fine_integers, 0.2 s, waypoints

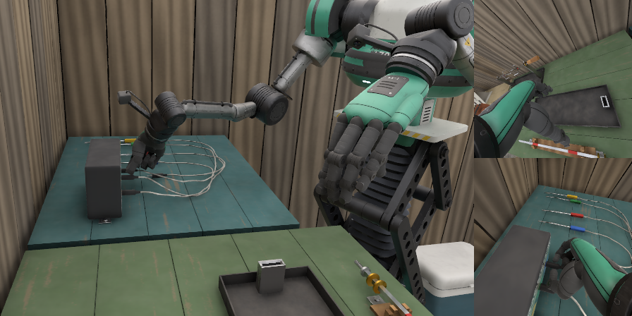R 567 -365 38, 48 -10 -87, -51 -84 -18, 7, tips 15 33 104, 18 64 108, 7 45 62, -10 43 56, -22 42 51. L 548 249 240, 0 0 -100, -100 0 0, 96, tips 15 12 123, 21 -106 124, 4 -106 125, -13 -107 122, -28 -104 102. Base. Camera 985 509 422, -63 -71 -33, -76 65 7
56657,-36533,3788,-28706,8635,-7771,669,1453,3294,10443,1754,6393,10815,672,4534,6237,-980,4284,5644,-2195,4193,5098,54835,24896,23962,22218,-22210,-3,9600,1508,1196,12310,2111,-10564,12424,395,-10617,12530,-1256,-10691,12154,-2814,-10437,10222,0,0,0

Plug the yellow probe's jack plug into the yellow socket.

55579,-36332,5252,-28801,8492,-7816,1311,1653,2694,10643,1750,6598,10837,672,4434,6837,-980,4084,6044,-2195,4193,5397,54872,24922,23942,22217,-22208,-3,9600,1506,1196,12310,2112,-10563,12425,395,-10616,12531,-1258,-10692,12153,-2815,-10437,10222,17,-4,0
